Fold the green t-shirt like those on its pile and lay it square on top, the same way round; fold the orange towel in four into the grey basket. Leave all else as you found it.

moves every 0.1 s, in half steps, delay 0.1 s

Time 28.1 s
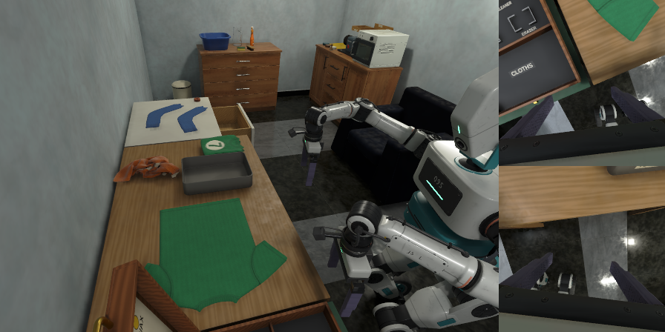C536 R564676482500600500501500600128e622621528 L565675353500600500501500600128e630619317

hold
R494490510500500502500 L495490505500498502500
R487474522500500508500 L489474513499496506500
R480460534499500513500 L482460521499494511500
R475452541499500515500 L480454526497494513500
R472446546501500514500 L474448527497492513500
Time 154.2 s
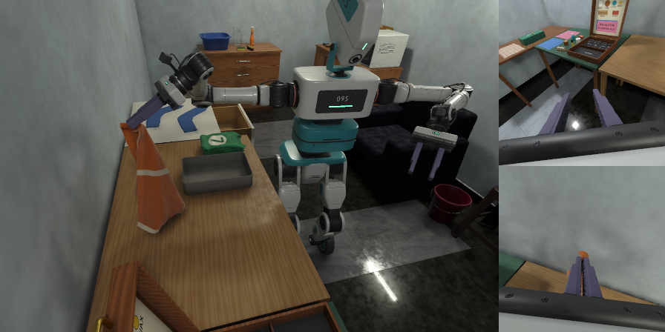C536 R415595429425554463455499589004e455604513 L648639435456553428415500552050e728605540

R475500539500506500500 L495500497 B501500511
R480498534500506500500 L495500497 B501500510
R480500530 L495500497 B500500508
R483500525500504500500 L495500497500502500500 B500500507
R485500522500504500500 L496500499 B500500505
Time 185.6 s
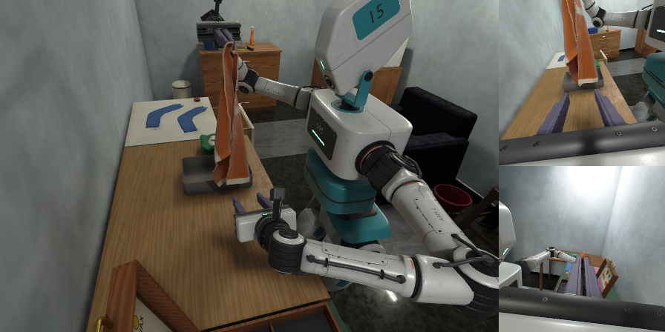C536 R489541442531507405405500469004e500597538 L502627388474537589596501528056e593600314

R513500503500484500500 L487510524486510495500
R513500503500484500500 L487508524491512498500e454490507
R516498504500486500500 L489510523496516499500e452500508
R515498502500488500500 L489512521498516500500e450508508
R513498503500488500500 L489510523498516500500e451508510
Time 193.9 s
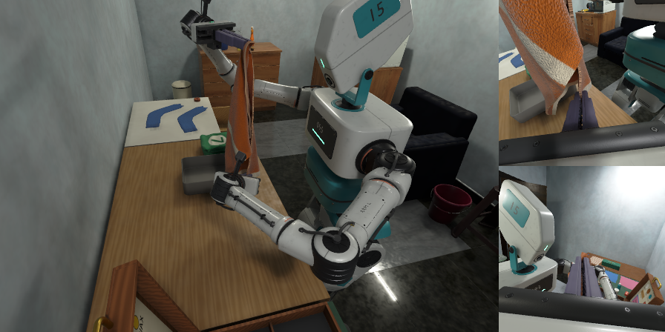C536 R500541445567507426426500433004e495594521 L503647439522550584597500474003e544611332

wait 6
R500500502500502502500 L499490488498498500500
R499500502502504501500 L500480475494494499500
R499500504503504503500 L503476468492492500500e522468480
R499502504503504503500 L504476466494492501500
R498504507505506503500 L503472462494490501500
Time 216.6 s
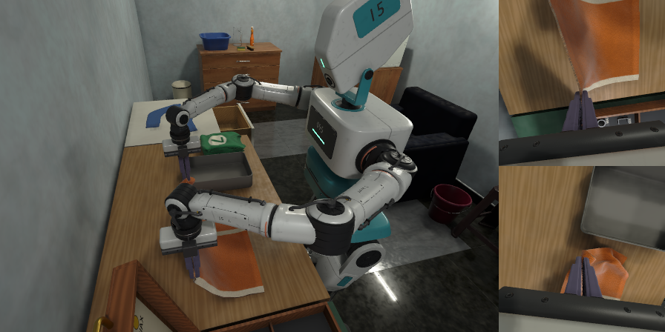C536 R443669461500600500595500531004e494595514 L468670358500600500597500524003e540596337

R487524499499502502500 L484524494486500501500
R484536496497502505500 L478532495482498500500
R484540496498502507500 L478536495480498501500
R483542496498502507500e499512494 L476540494478500501500
R483544496498502507500e499518496 L475542492478500501500
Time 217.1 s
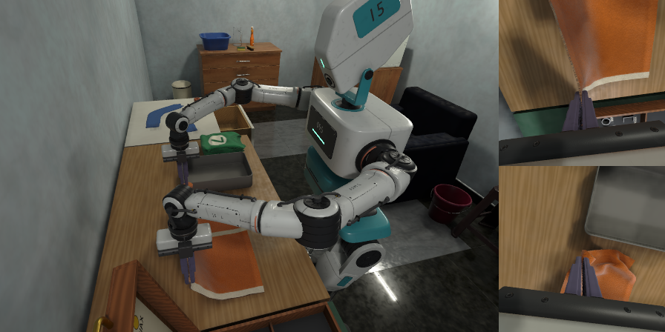C536 R439676460497600499595503530004e494599513 L464676357500599488597503525003e535598342

R483544496498502507500e499522496 L474544494480498503500
R483546496498502507500 L476546494484498504500
R483546496499502506500 L476546494488500503500
R483546496499502506500 L476544494491500504500e481522531
R484546496498502507500 L478542495491498504500
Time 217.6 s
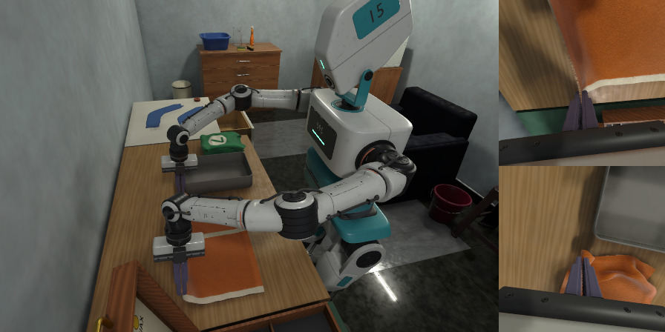C536 R435689459492600498595509528004e494605511 L457689355498596471597509524003e527605352

R487542497498502507500 L480540495491498504500
R487538497 L483538496493500504500
R489530497499500502514 L485530498495500503515
R491516496 L489514497
R491504498501500504530 L491502498499500502531
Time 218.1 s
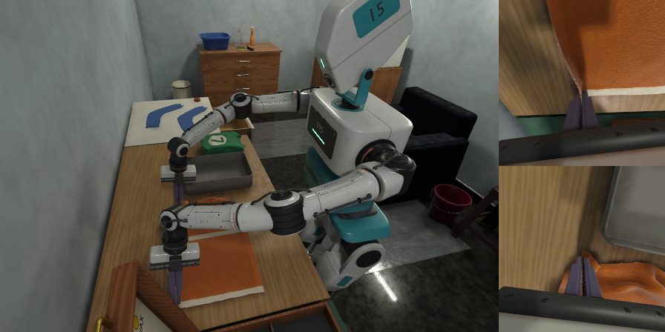C536 R431699458488599497595513527004e494612508 L452699354496594465596513524003e524612361

R489498497500500508500 L487496497498500507500
R487498497497500511540 L483496496497500511522
R484496496497500511500 L480494495497500513500
R484494496498500509500 L478492495497500513500
R489490497 L482490494
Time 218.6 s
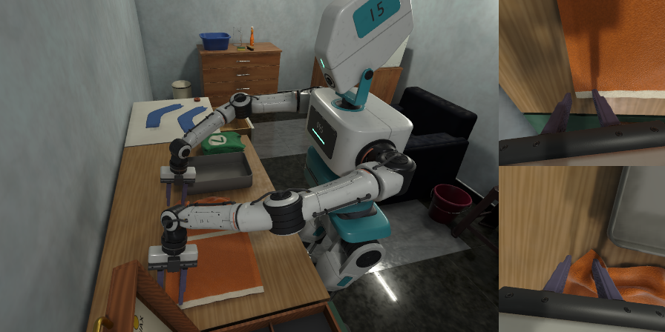C536 R428700457480598495594520527046e494612509 L448699353490592462595521524046e524612361

R493482498499500502500 L486486495
R498470499 L493474498
R502458501500500500497 L500462500500500500497
R515444502501502498500 L518452506504502499497e513458468
R532436503501502496495e500452525 L535446510508502498495e522450454
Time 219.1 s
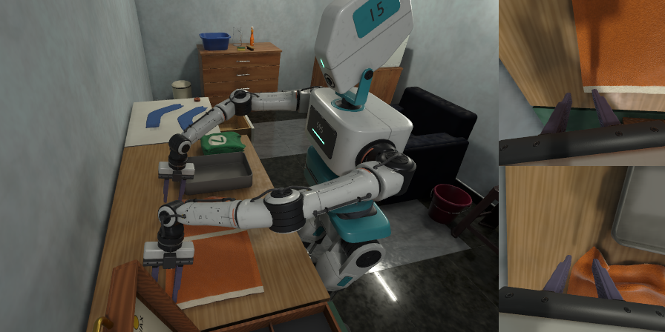C536 R426693457478597494594523527046e494608511 L445693352487591461594524524046e524609360

R542434504501500494500e503450530 L548446511511502495500e530454445
R546442509502500493500 L552452512513502493500e533460451
R550458510502500491500 L557468515513502493500
R554474511501500489497 L564482517515500492500
R557484513501500489500 L568488518518500491500
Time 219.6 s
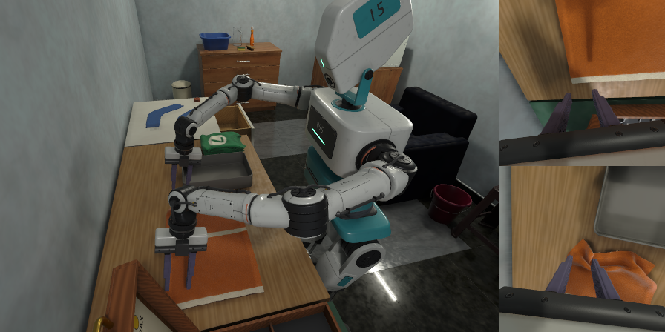C536 R437678458483598496595518527041e495596519 L458680355489595471595518523046e532597346

R560488516503500489500 L572492517518502491497
R562492516503500489500 L577494520519502493500
R563492515503500489500e508484525 L579496520519500493500e551494455
R564494517503500489500e508484525 L579496520517500492500
R564496517503500489497e509490527 L579498520517502492500
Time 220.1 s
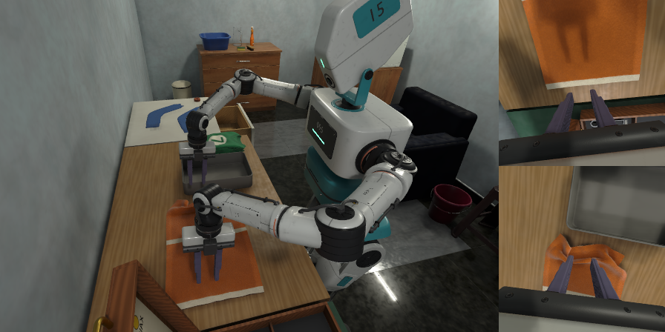C536 R454674462492600498596508527038e497593527 L478678360495599487597508525038e545595332

R562498516501500489500e509494527 L577500520517502494500
R557498515502500491500e508496523 L571500520515500494500
R535500510e505496513 L544498512
hold
hold
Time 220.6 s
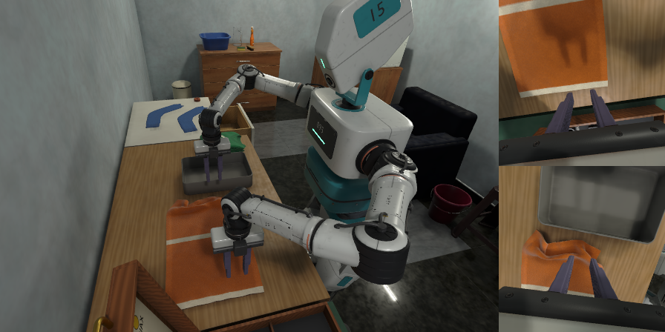C536 R469673466499600500596501527035e499591534 L497677365499600500597501525038e558596323

hold
hold
hold
R516516504500504500497 L523514503502500500496
R531534511500510500500 L547528507502500500492
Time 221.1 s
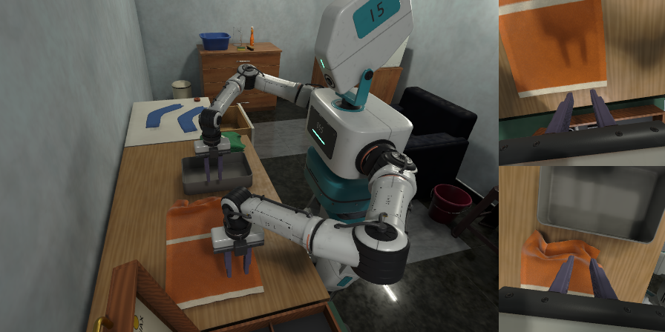C536 R469674466500600500596500527035e499591534 L497677365500600500597500524038e558596323

R538546513500514500500 L556538509
R534554512500516498500 L551546508
R525560508500514498494 L538554505500502498500
R516562506500512500500 L525556502
R509560504e497520495 L515554501
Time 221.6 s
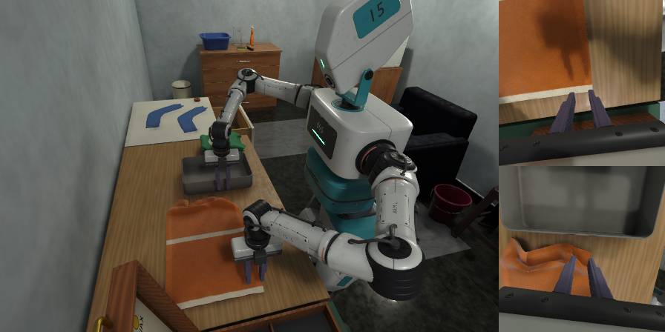C536 R478688469501600500599500514026e499596537 L510690367500600500597500524030e565601320

R504552501 L508548500e494512501
R500528500e497514497 L504530499
hold
hold
hold
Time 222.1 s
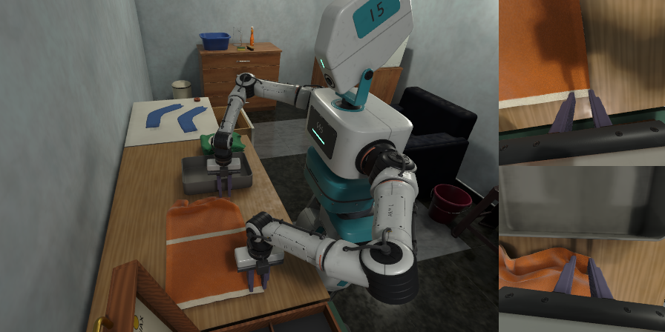C536 R479697470500600500599500512026e498600536 L512698367500600500597499524030e564604320

R500500500
R500502500 L498502500
R500512500 L498512500
R500520500 L498522500
R500522500 L498524499
R500522500 L498520499
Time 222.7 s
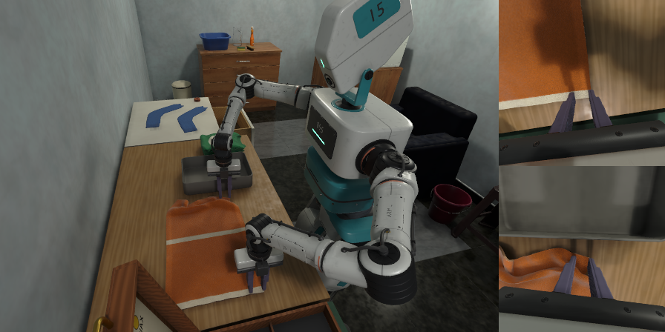C536 R479699470500600500599500512026e498602536 L511701367501600500597499524030e563605320

R500518500 L500514500
R500514500 L500510500500500500497
R500510500 L500508500
L500506500
L500506500500500500508
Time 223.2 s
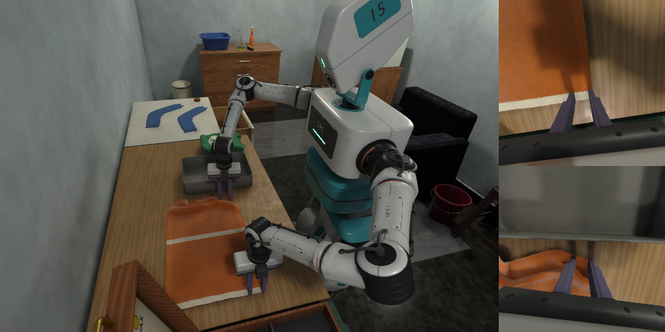C536 R479703470500600500599500513026e498603535 L511703367500600500597500524030e563606321

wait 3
R500506500
hold
hold
R500508500501500498496 L500506500500500498496
R498506500 L498504499
R498506499500500498492 L498504499502500500492
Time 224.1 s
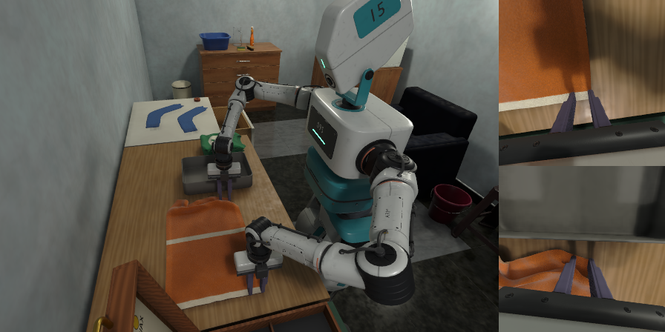C536 R479703470500600500599500512026e498604535 L511703367500600500597500524027e562606321

R496506499 L496504499
R498504500500500500497 L495504497
R496504501 L495504497500500498496
R496506499501500498497 L495504497500500498492
R496506499 L496506499
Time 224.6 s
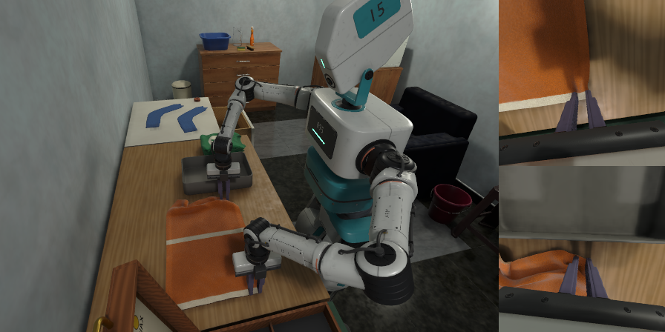C536 R478703470500600500599500513015e498604535 L510703366500600501597500524017e562606321

R494504499500500500495 L493506498498500500495
R490506500 L491504496
R492506500500500500497 L491504496500500500496
L495506497
R496504501500500500497
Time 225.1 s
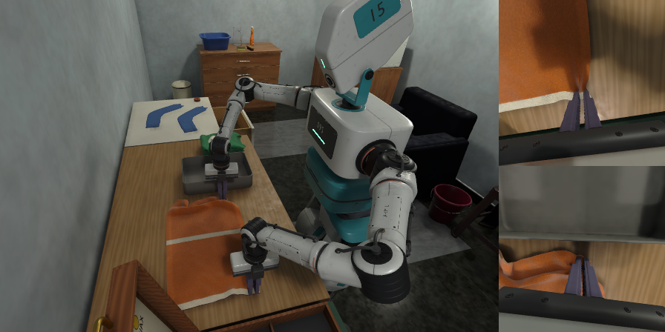C536 R476703469500600500599500513004e498604534 L509703366500600500597499524009e561606321

R496506501
R498506500 L500504498500500500497
hold
L500504500500500500497
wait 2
R500490502 L500488498
R500474502502498500500 L500472498498498499500
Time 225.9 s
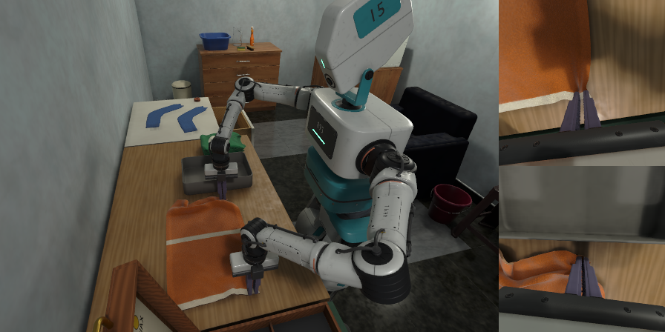C536 R476703469500600500599500513003e498604534 L508703366500600501597500524008e561606321

R503460503502496501500 L500458500
R505452503500494502500 L504452499
R509448504500492500500 L503450497
R512448507500492498500 L503450497500500500500
R513452509500492500500e510468516 L505452495
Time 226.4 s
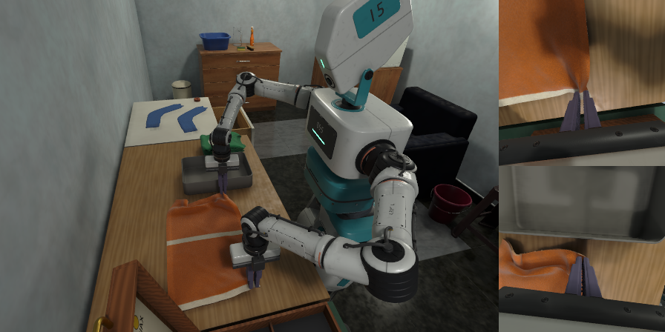C536 R477692470500600500599500517003e499599537 L509692366500600500597500524008e564603320

R515454509500492500500 L507454496
R516460508502492500500 L507460496
R514468507502494500500 L505468497
R507482504 L503482497
hold
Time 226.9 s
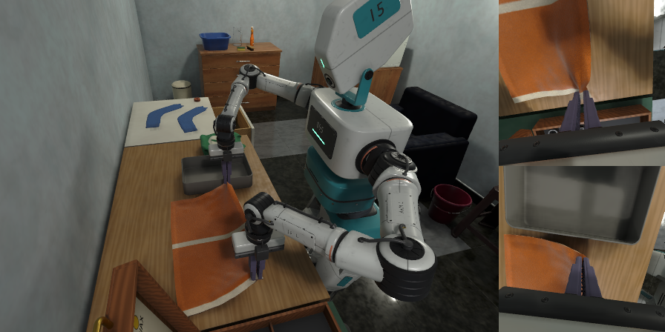C536 R481680472499600501597500524003e502592541 L510680365500600500597500525008e568599319

hold
hold
hold
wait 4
R500500500500498500500
R502490501 L502490500
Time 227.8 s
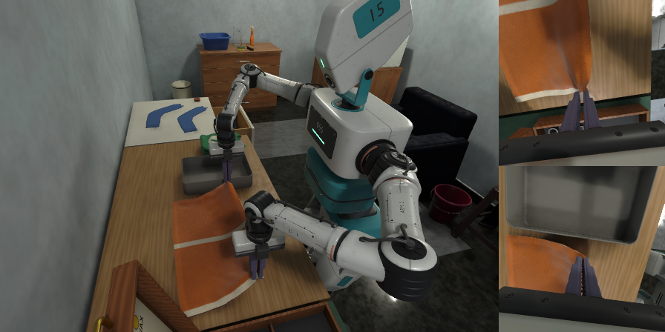C536 R481679473500600501597500524003e502592542 L511679364500600500597500525008e568599318

R507474502500498500500 L504474499e508486498
R509460504498498500500 L506460501e512480497
R511452503498496499500 L510454500
R514448505500496498500 L512450499
R516446504502496500500 L513446501
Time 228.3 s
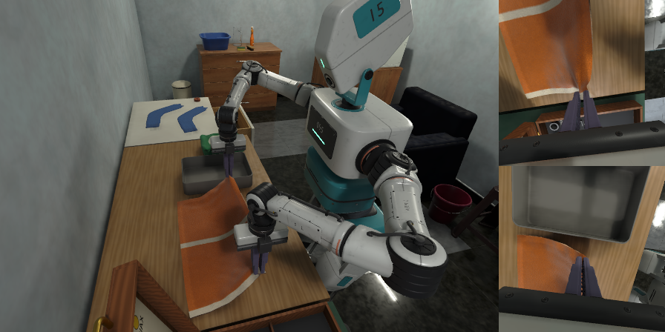C536 R483672473500600500597500526003e504589544 L512671364500600500597500525008e570596318

R516442504500496500500 L515442501
R518440506500496498500 L516438500
R518438506500496498500e515470511 L516438500
R520436505500496500500 L516438500
R522436505500496500500 L519438502
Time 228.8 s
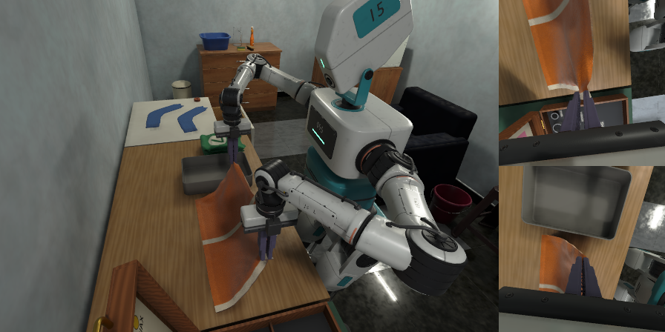C536 R488655475500600499596500529003e507582547 L516655364500600500597500524008e574592317

R522438505 L521438501
R520440507502498500500 L521440501
R520442507502498500500 L521442501502500500500e513478503
R520446505500496500500 L521446501
R520450505 L521450501
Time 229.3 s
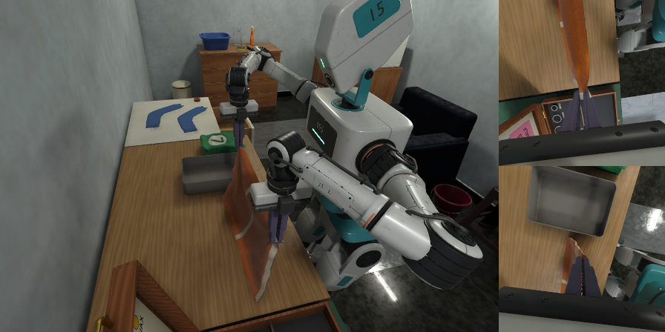C536 R494638476500600500595500531003e511576549 L522638365500600500597500524008e578587317

R518454506 L519454502
R516460504e513478501 L517460502
R511470501 L513472503
R506488501 L506486501
hold
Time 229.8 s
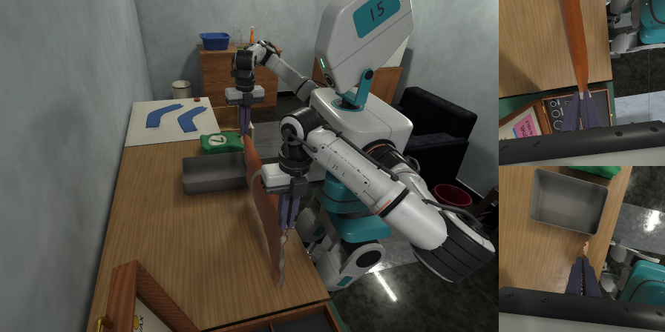C536 R498626477500600499595500533003e515571550 L526627365500600500597500524008e580584318

R500500500500498500500
hold
hold
hold
hold
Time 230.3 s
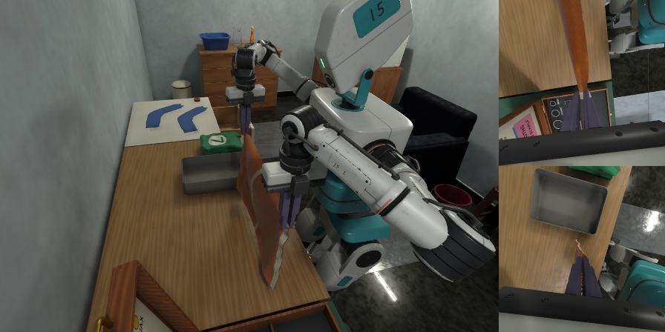C536 R499626477500600499594500533003e515570550 L527626365500600500597500524008e580584318

hold
hold
hold
hold
hold
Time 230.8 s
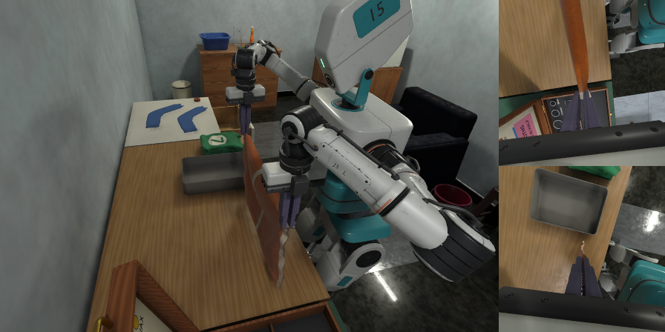C536 R499626477500600499594500533003e515571550 L527626365500600500597500524008e580584318

hold
hold
hold
hold
hold
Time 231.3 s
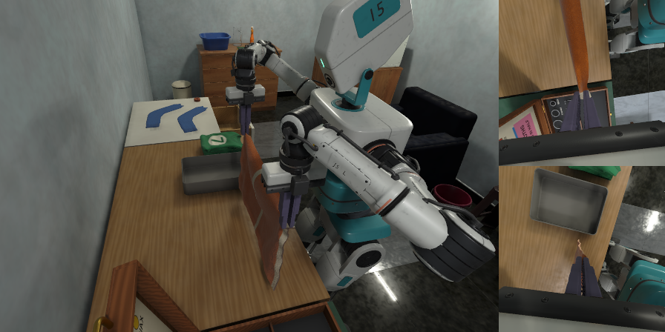C536 R499626477500600499594500533003e515571550 L527626365500600500597500524008e580584318

hold
hold
hold
hold
hold
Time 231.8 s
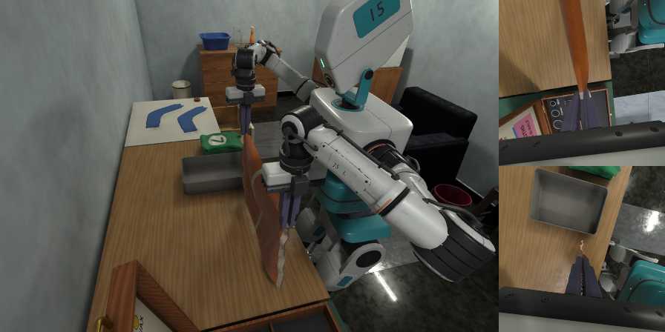C536 R499626477500600499594500533003e515571550 L527626365500600500597500524008e580584318

hold
hold
hold
hold
hold
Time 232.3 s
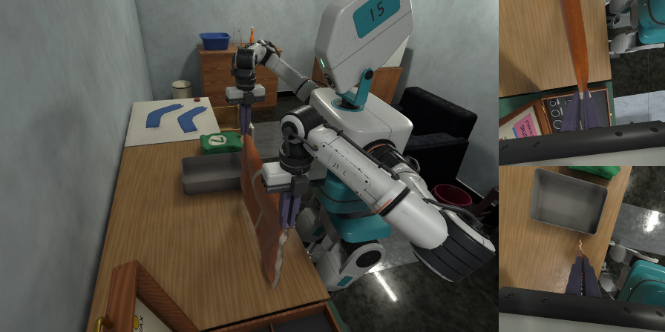C536 R499626477500600499594500533003e515571550 L527626365500600500597500524008e580584318

hold
hold
hold
hold
hold
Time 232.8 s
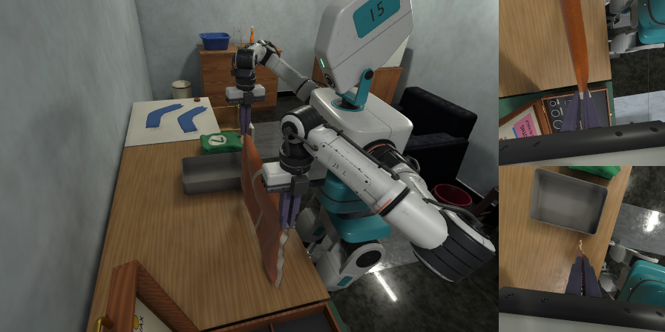C536 R499626477500600499594500533003e515571550 L527626365500600500597500524008e580584318

hold
hold
hold
hold
hold
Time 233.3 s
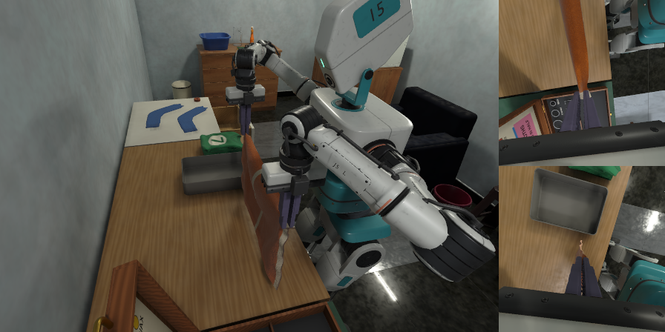C536 R499626477500600499594500533003e515571550 L527626365500600500597500524008e580584318

hold
hold
hold
hold
hold
hold
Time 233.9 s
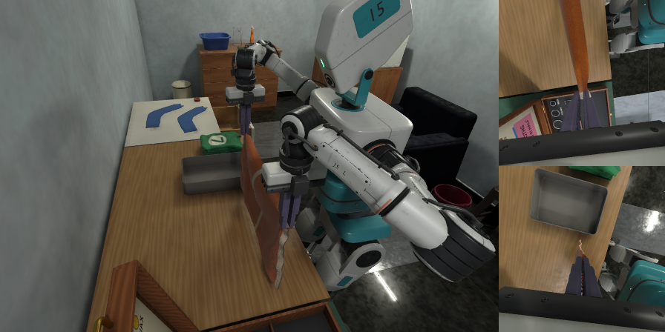C536 R499626477500600499594500533003e515571550 L527626365500600500597500524008e580584318

hold
hold
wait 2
R492516500 L493516498
R485530498500502500500 L486530495
R481538497 L482538492498500500500
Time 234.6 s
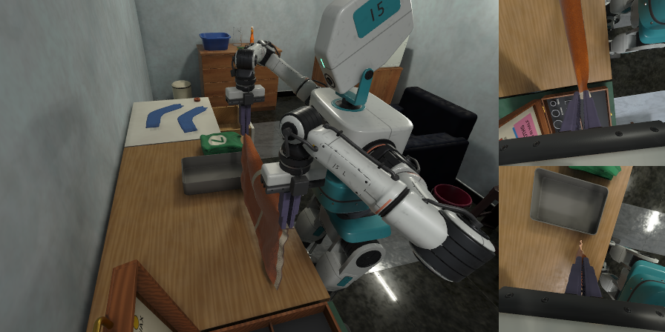C536 R498627477500600499594500533003e514571550 L526627365500600500597500524008e580584318

R476540496502502500500 L477538491
R472540495502502500500 L473538490
R467538492500502500500 L467540490
R460538489499504502500 L463538491
R456538488 L458536490
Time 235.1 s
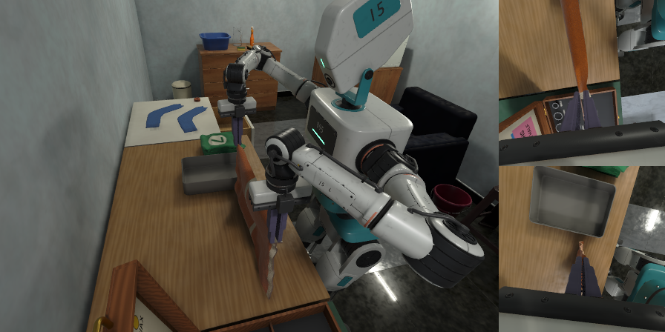C536 R491638476501600500595499531003e511576548 L519638362500600500597500524008e577588318

R454536489500502500500 L453536487
R450536488500504500500 L449538486e473500509
R449538486e484510477 L450538488
R450538488500502502500 L450536488
R450536488499504502500 L450538488
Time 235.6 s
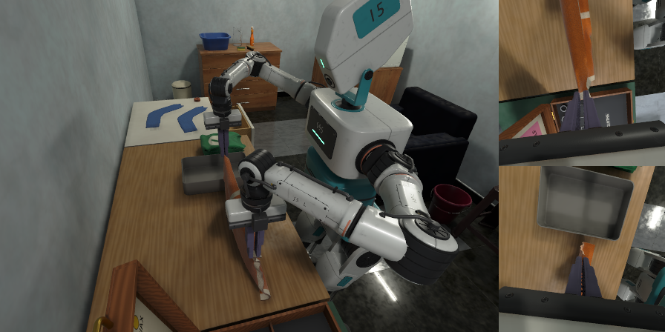C536 R478649473501600500596499528003e505580542 L506649359500600500597500524008e569589320

R450538488 L449538486
R450536488500502502500 L449536486
R450534488500502502500 L450536488
R452534487 L452534487
R452534487500502500500 L452532489
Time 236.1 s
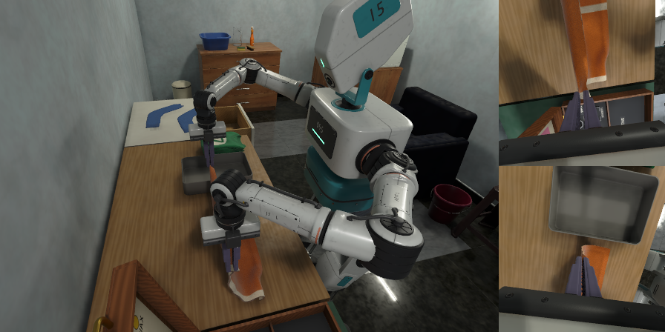C536 R464659469501600500597499525003e500586534 L492659356500600500597500524008e560592323

R456534488 L456532488
R458532490 L458532488
R461528491 L460530489
R463526491e493512471 L463526491e472504519
R465524490 L467524492
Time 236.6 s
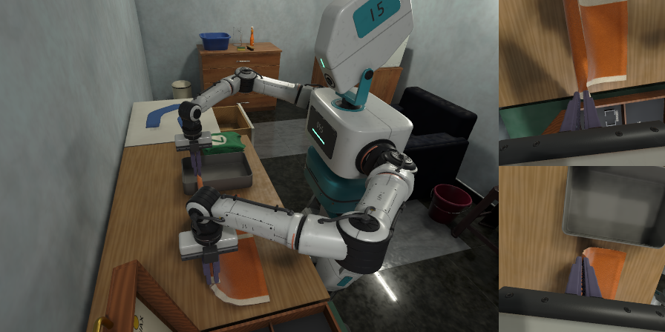C536 R452668466501600500597499524003e496592525 L480668353500600500597500524008e551595328

R471522493 L471520493
R484512496 L484512496
hold
hold
R500500500 L500500500
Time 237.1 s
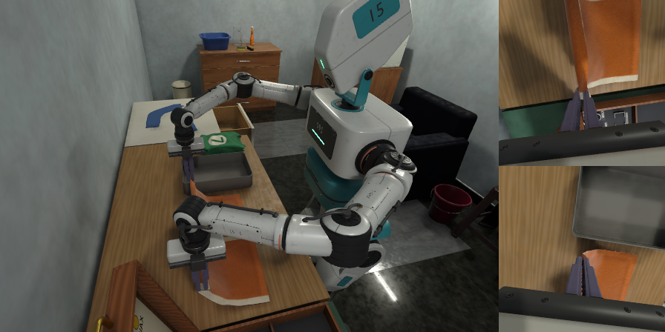C536 R446672465501600500597499525003e495595520 L474672351500600500597500524008e546597331

hold
hold
hold
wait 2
R514498505 L513498503
R529498507 L526496506
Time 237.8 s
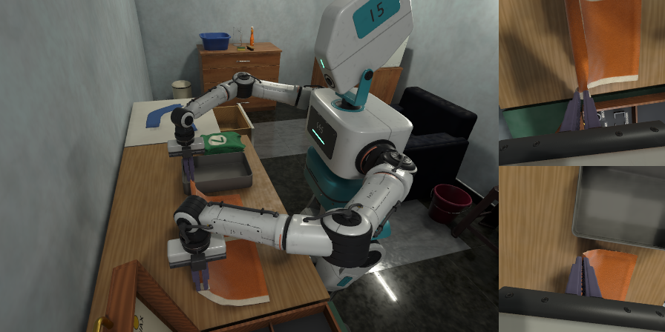C536 R446673465501600500597499525003e495595520 L474673351500600500597500524008e546597331

R535496510499500502500 L535496508
R539498509 L537498509
R544498510 L539498509
R546500511 L542500510
R546502511e509490527 L546504511
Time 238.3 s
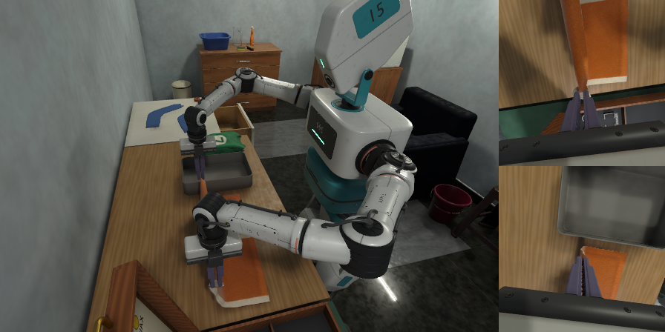C536 R457672467499600500597501525003e497593529 L484672353499600499597501524008e553596326

R548508511e511488528 L548508511
R550514512 L550512510
R553518514 L550518510
R550520512 L550522510e530502487
R546524511 L548524509501500498500
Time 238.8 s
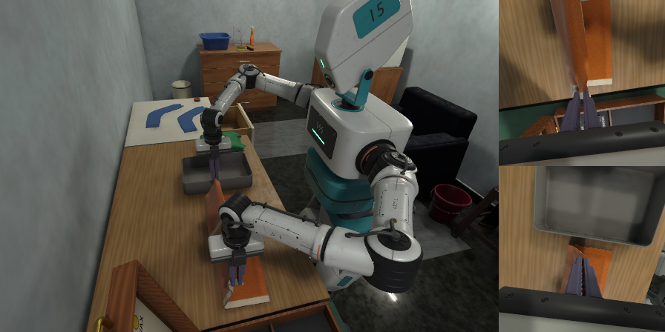C536 R471675470499600500597501524003e500591537 L498675356499600499597501524008e562598321

R544530512 L544528510
R542534510 L542534510
R539538509 L537538509
R535540508 L532540506
R529540507 L530540505
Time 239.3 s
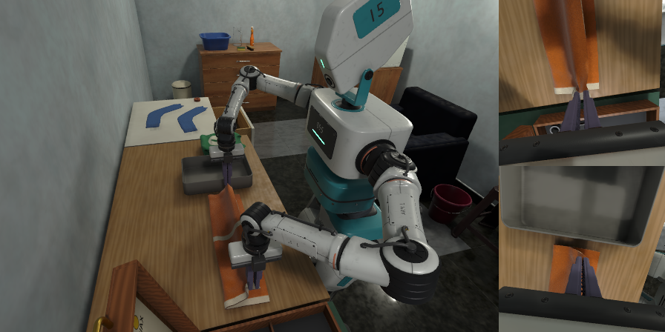C536 R482684473499600500597501524003e502594542 L509684359500600500597500524008e569600318

R524538506e500508502 L526540506
R522538505 L519538503e507508496
R517536502 L516536504
R515534502 L513536503
R513532503 L511532501
